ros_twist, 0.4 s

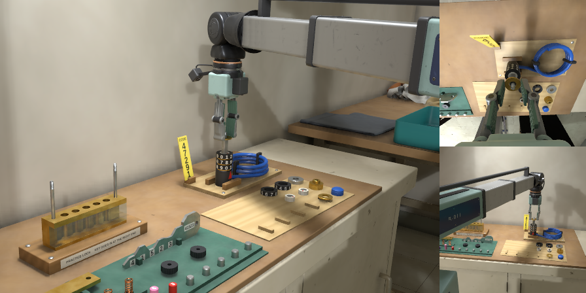R 829 -327 135, -1 -1 -100, 1 -100 1, 31. Base. Camera 159 579 412, 58 -77 -27, -79 -61 4

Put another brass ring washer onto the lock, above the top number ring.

twist: {linear: {x: 0.000, y: 0.000, z: -0.002}, angular: {x: 0.00, y: 0.00, z: 0.00}}
gripper: {position: 0.023}
cmd_vel: {linear: {x: 0.000, y: 0.000}, angular: {z: 0.000}}
